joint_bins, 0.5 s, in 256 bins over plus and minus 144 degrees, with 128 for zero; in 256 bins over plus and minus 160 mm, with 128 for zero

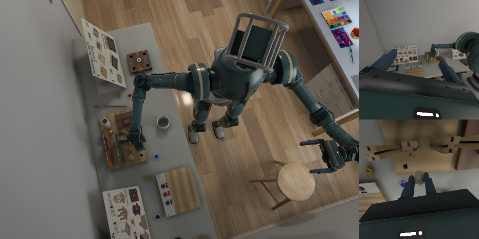R joints -44 52 41 101 -118 86 64, 224 -570 100, 1 0 -100, -98 -22 -1, 25. L joints 66 30 -18 78 -55 88 -57, 503 140 578, -9 -99 -7, -96 11 -24, 110. Torso joints 502. Base. Camera 561 -428 1571, -29 8 -95, 18 98 3

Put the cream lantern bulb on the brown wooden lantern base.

120 106 144 139 123 135 94 48 128 128 128 128 128 128 128 255 128 128 128 128
